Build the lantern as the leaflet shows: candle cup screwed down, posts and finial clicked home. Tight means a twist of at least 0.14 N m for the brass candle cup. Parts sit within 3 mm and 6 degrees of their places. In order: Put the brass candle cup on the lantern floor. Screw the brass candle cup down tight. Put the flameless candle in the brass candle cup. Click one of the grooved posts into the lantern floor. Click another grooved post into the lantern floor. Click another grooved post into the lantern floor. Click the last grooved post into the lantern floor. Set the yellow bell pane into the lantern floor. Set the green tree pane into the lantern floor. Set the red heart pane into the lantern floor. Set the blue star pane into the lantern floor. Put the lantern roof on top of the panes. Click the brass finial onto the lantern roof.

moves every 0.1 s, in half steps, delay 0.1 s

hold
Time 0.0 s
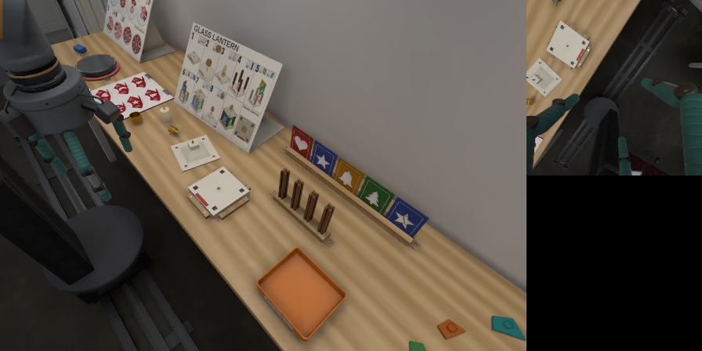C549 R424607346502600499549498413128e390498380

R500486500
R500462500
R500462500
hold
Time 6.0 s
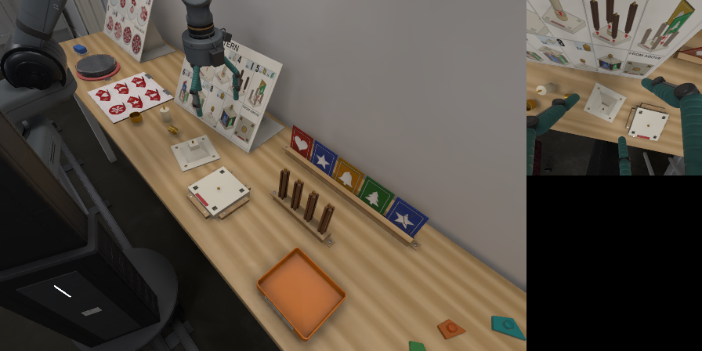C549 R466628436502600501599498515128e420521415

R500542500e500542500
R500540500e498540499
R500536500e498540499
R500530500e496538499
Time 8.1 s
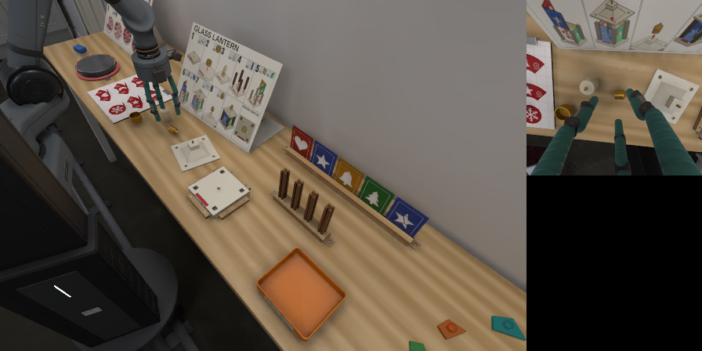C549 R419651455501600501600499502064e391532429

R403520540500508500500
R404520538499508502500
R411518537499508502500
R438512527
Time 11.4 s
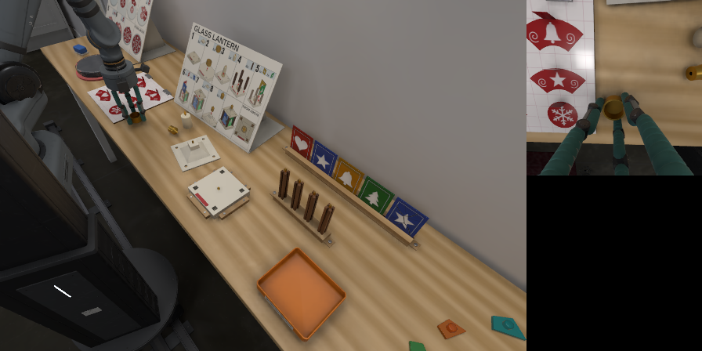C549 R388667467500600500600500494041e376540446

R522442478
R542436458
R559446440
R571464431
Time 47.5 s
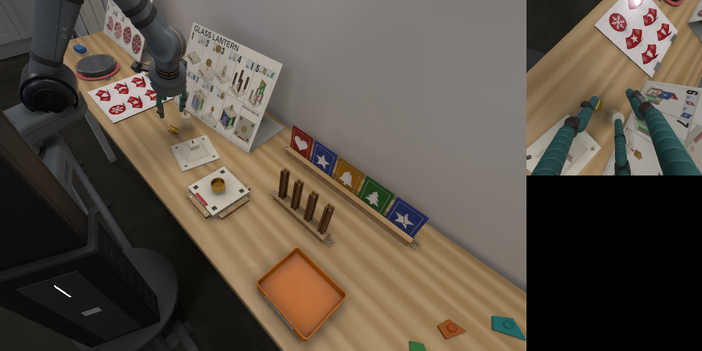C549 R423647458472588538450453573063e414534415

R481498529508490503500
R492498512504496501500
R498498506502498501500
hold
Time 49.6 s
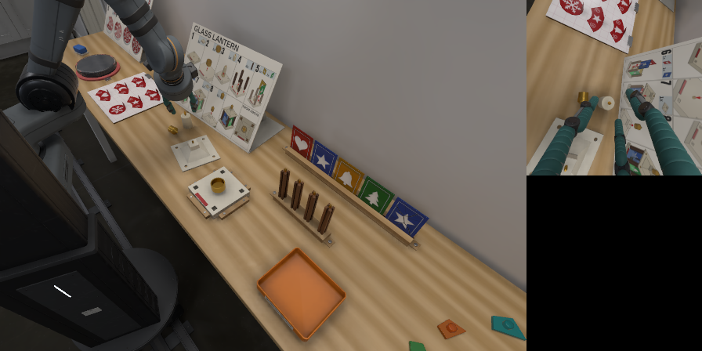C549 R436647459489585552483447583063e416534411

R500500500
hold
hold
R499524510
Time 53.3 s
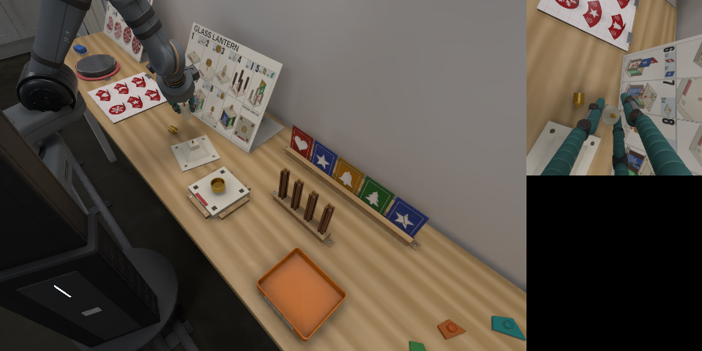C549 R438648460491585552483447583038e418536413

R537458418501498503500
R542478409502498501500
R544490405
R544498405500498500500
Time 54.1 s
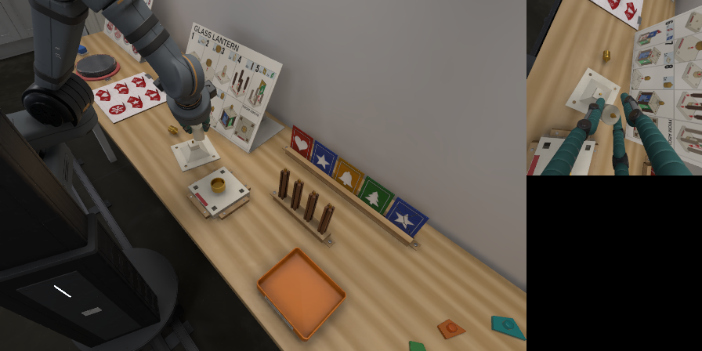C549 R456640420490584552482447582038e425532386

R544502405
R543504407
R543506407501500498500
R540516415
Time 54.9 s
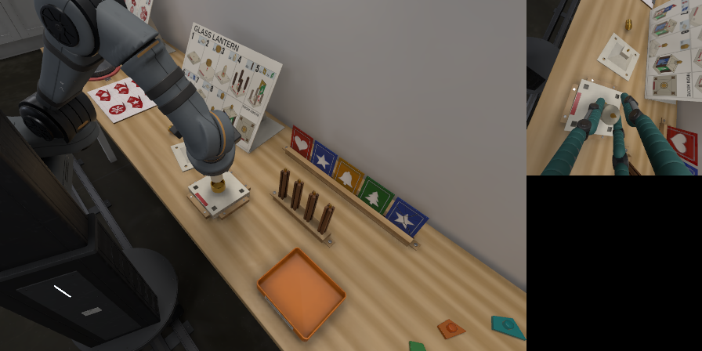C549 R471644386489584553481446582038e440541361

R499502504
hold
hold
hold
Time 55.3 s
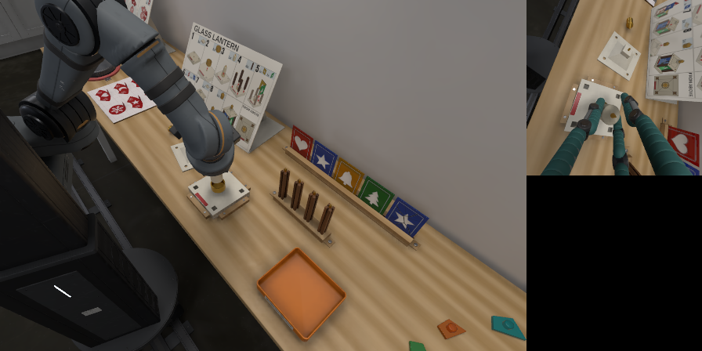C549 R471645386490584553481446582038e440541361

R500500500
hold
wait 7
R501508503500498500500
R501516503
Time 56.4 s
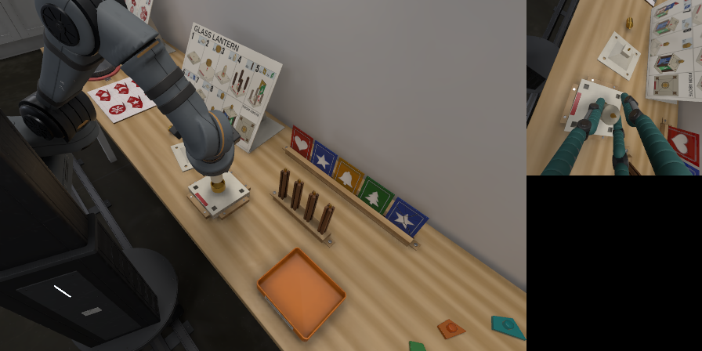C549 R471645386490584553480446582038e440541361

R501518503501498498500
R500518500
R498518499
R500518500
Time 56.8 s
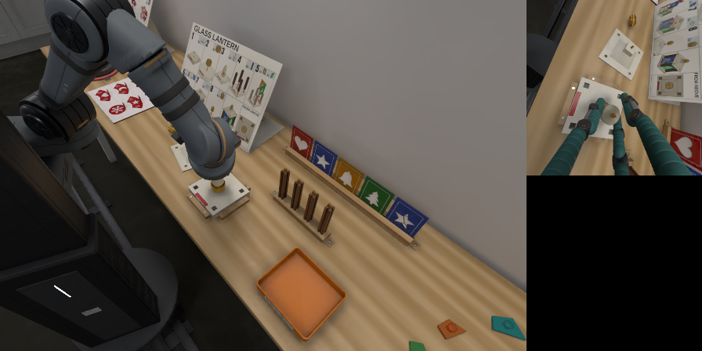C549 R471649387490584553479446582038e442543360

R500518500
R500516500
R500512500
R500510500
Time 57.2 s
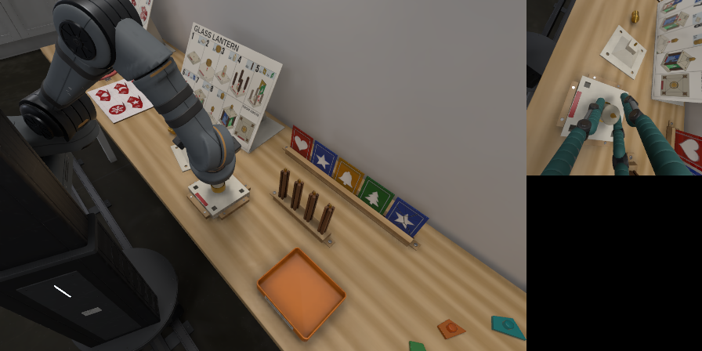C549 R471653387490584553479446582038e444545360

hold
hold
hold
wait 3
R500500500500500500516
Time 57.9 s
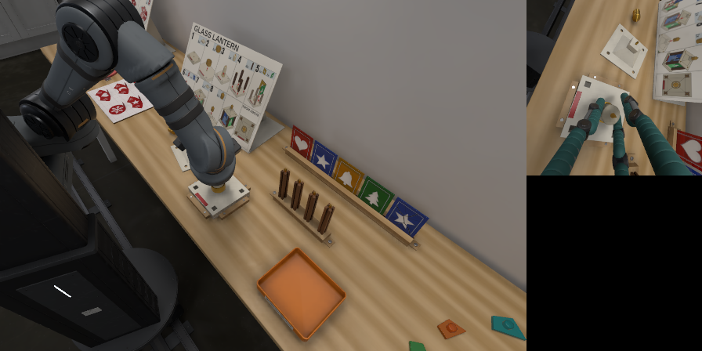C549 R471654387490584553479446582038e445546360

hold
hold
hold
hold
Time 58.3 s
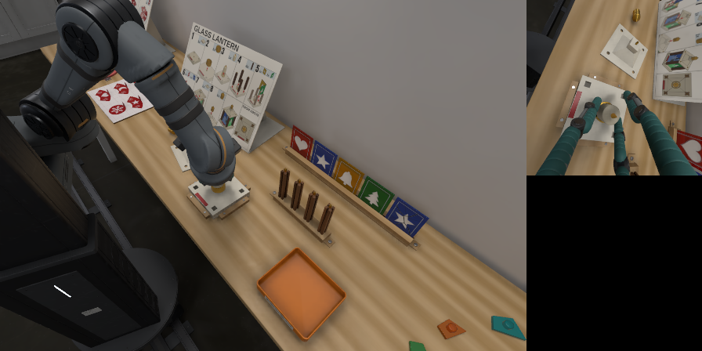C549 R471654387490584553479446582054e445546360

hold
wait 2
R502466488
R506432477498500499484
R510432478489496496500
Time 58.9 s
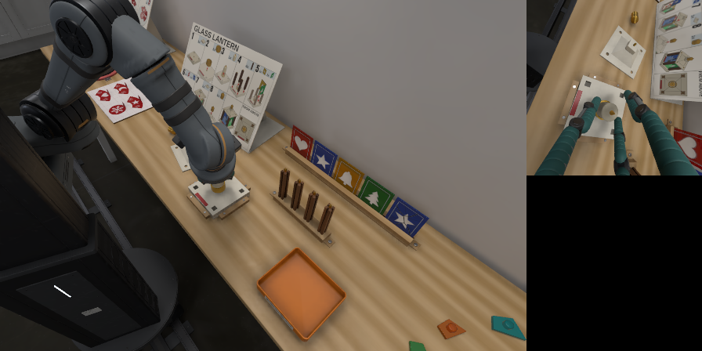C549 R472649385490584553479447582054e443544360

R514446490479490495500
R520456498470486494500
R521462501468486493500
R526470498467486491500
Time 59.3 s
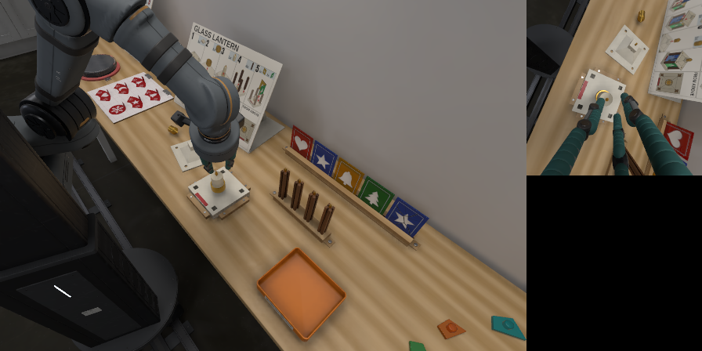C549 R475637383491593536471463588038e435537366

R534478499468486489500
R540488501469486487500
R544494501469486487500
R546498501469486487500
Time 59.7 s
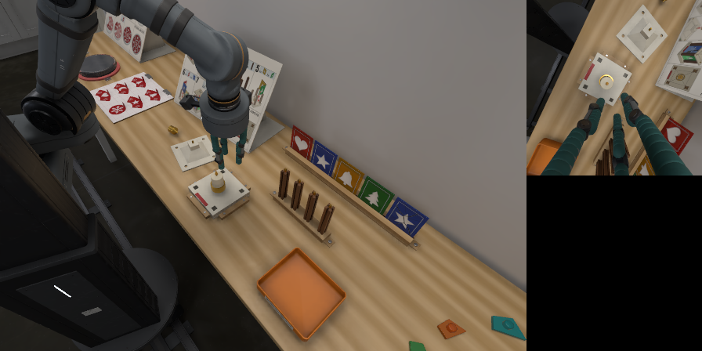C549 R483633383497599512459488590038e432534377

R548500502469486487500
R551502501469486485500
R551500501472486484500
R551500501472486482500
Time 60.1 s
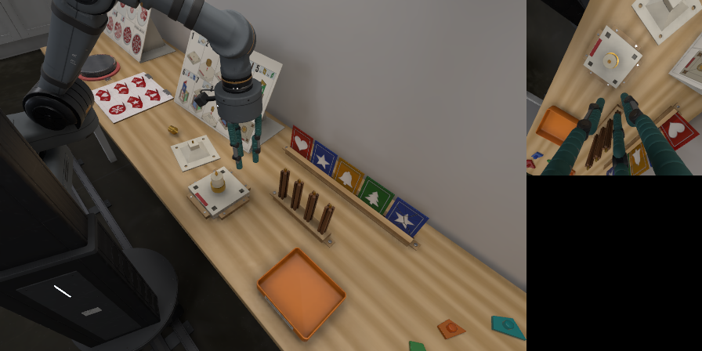C549 R494633383508599489450513586038e434536387

R550500503471486481500
R545500503471486481500
R544502503471486481500
R545508499471488479500
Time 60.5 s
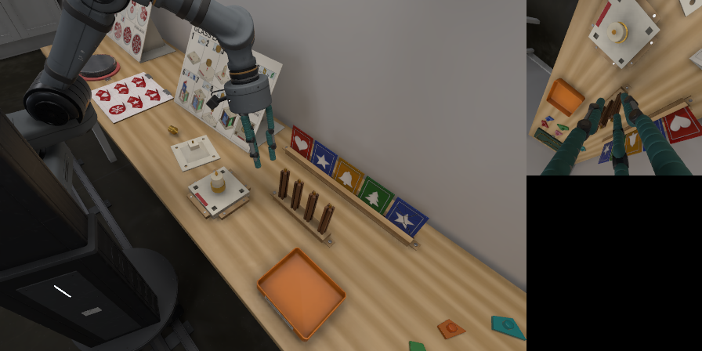C549 R505632384523593470445537575038e435539395

R546514501473488480500
R533514503482490485500
R516508502490494492500
R505504498
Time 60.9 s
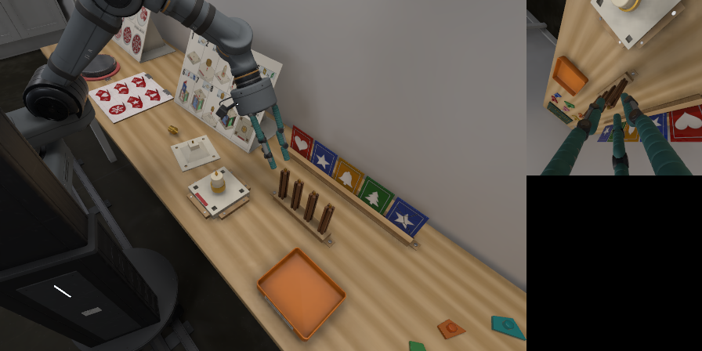C549 R513635384536583458445555563038e437543403

R501502498499498497500
hold
hold
hold
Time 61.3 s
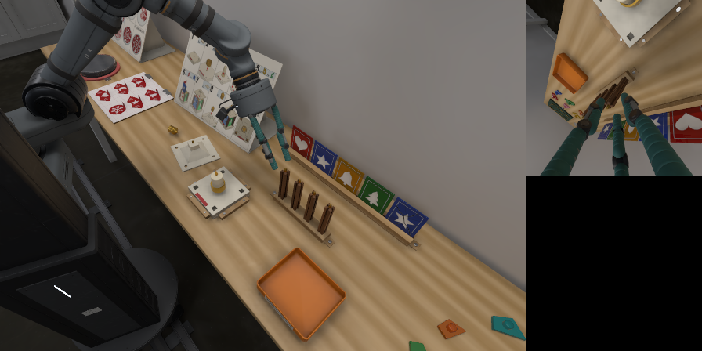C549 R513635384538582458445557562038e436544404

R501500498
R503502499
R509514493
R516526484
R517534481
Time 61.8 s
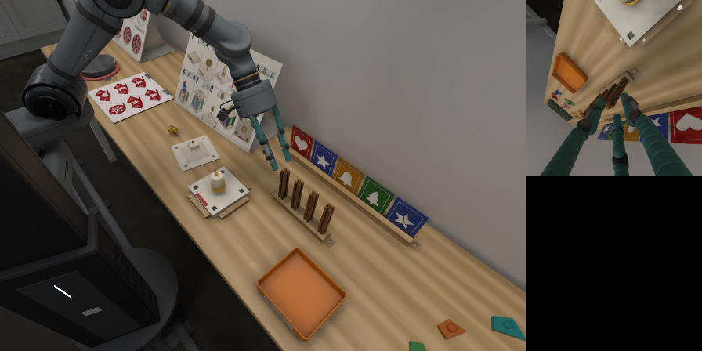C549 R514636384538582458445557562038e437545404

R515536482
R510528489
R508518494500500500462
R503510497
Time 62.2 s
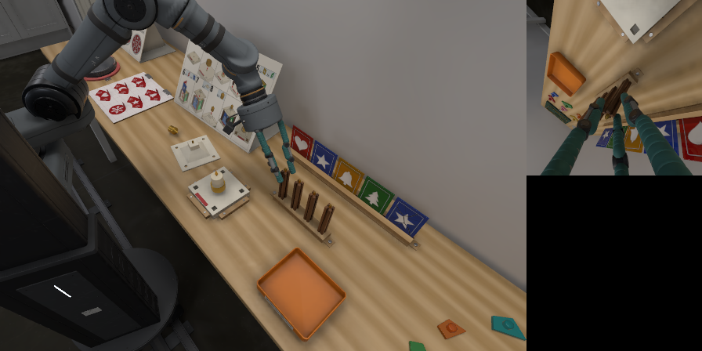C549 R518643380538582458445557562038e442549402

R501504498
hold
hold
hold
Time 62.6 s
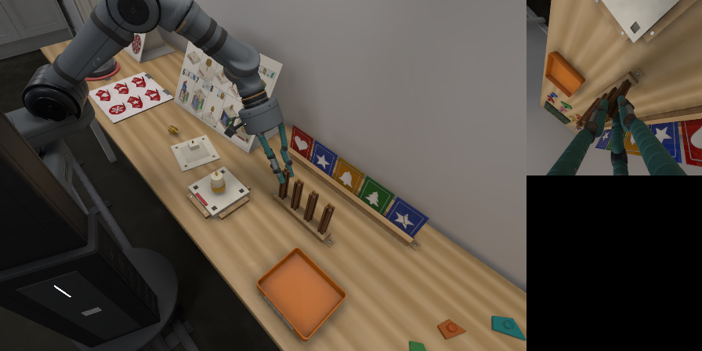C549 R518645379538582458445557562022e443550402

hold
hold
R497466501
R493430502
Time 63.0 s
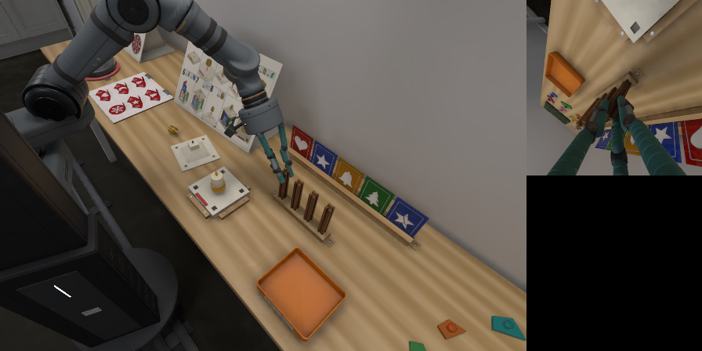C549 R518645379538582458445557562021e443550402

R480408502
R472404501
R458408504
R443420506
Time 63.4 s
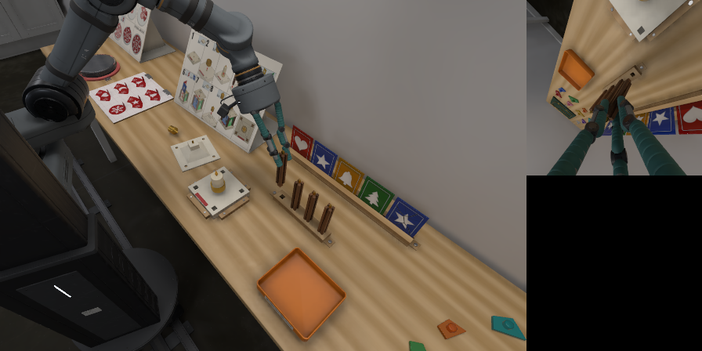C549 R514626380538582458445557562021e434540401

R421446508
R406472509
R399488511
R396498512499504502500
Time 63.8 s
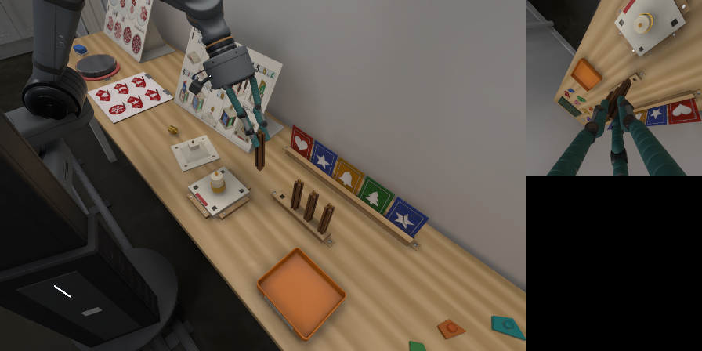C549 R498614382539582458445557561021e417530401

R395500510
R395502510
R397514511499502504500
R403530511
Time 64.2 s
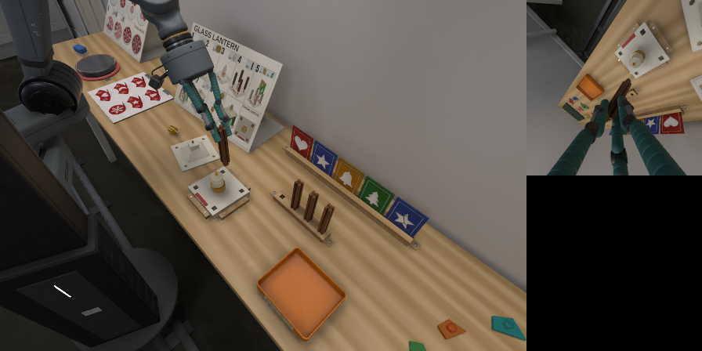C549 R475613384539582458446557562021e397525402

R421556508
R440578507
R458586504499502502500
R471580505501502503500e539516533
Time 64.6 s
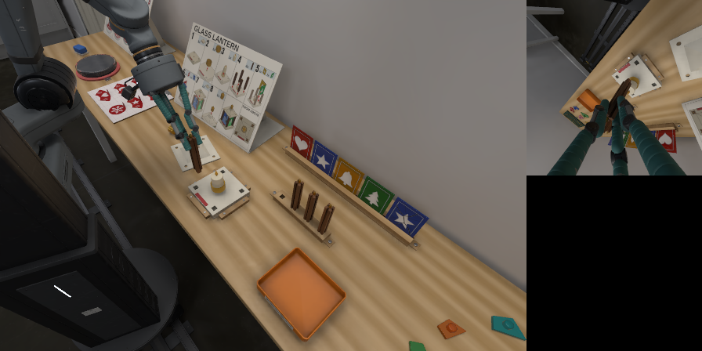C549 R458625386538582457446557562021e389525404

R482556504e527516526
R490526503
R497510501
R501506498
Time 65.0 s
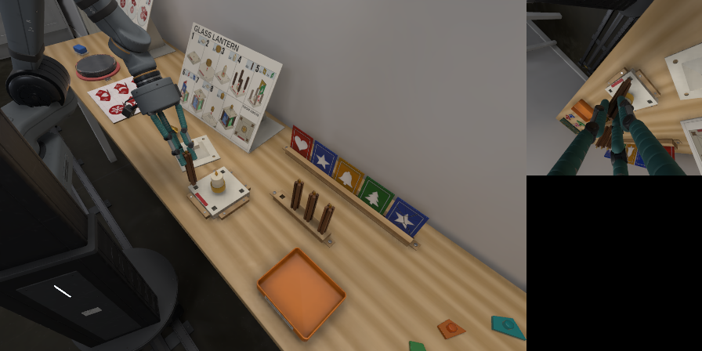C549 R454637386537582457446557562021e396527410

R501504498
R500502500e496504505
hold
hold
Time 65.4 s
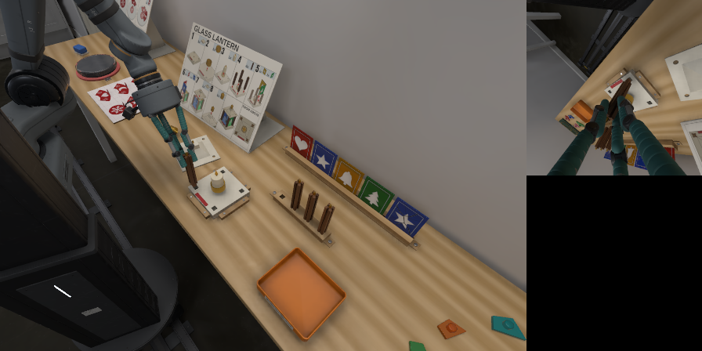C549 R454638386537583457446556562021e396528410

hold
hold
R502504501
R502508501500502500500
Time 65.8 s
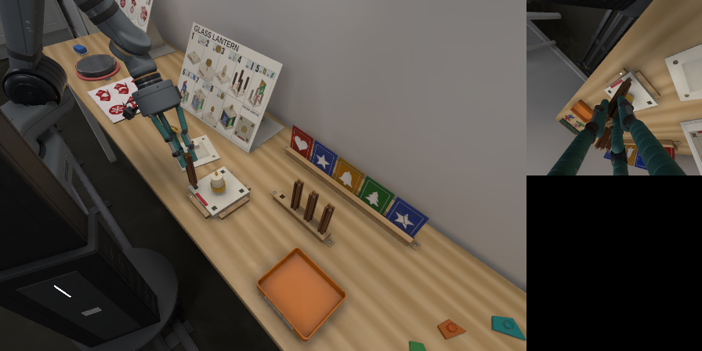C549 R454638386537582457446557562021e396528410

R502512501
R500514500e504512506
R500516500e502514507
R498518499
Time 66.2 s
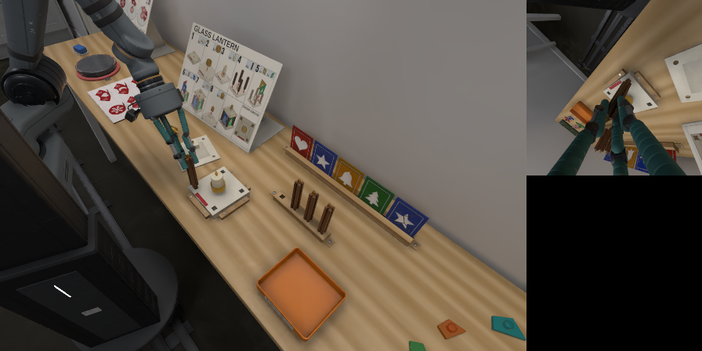C549 R455641386536583457447556563021e398530411

R497522501
R498520499
R497514501
hold
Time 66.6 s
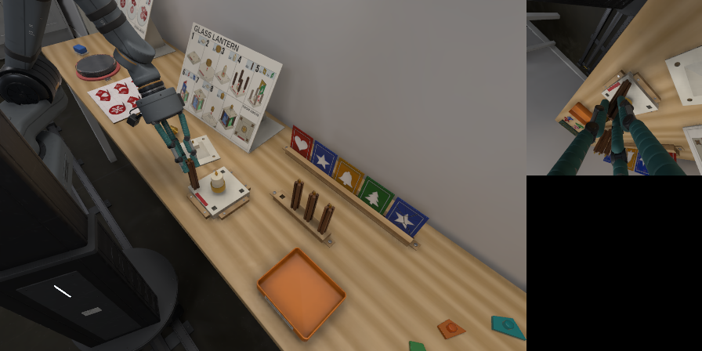C549 R455644386537582456447557563021e399532412

hold
R497506501
R497500501
R497498501
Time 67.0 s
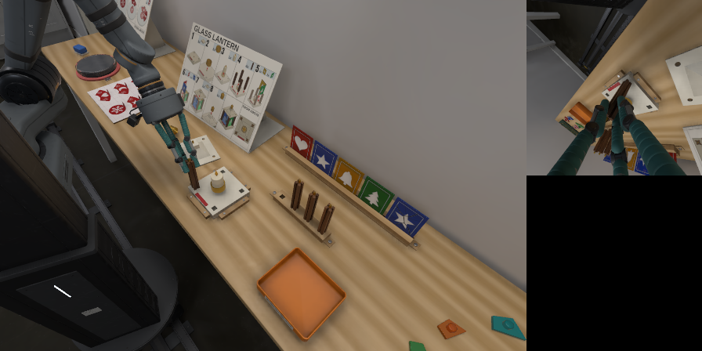C549 R455644386537582456447558563021e399532412

hold
hold
R497500501502500501510
hold
hold
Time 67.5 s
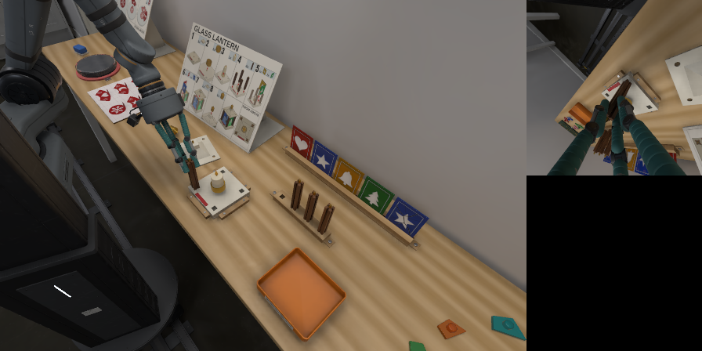C549 R455644386537582457447557563021e399532412

hold
hold
hold
hold
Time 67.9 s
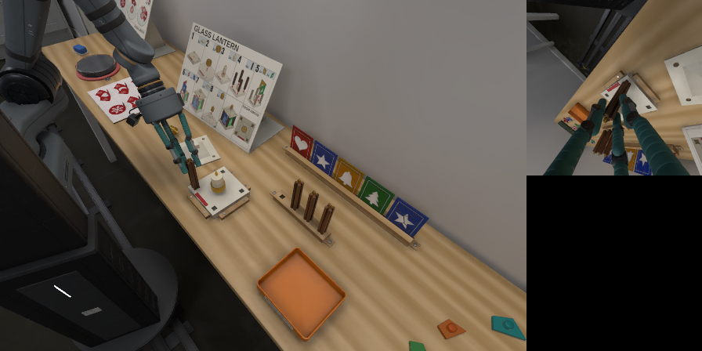C549 R455644386537583457447556563031e399532412

R493466508498500499500e463488502
R493432514498500499507e435474498
R511420510
R541426497
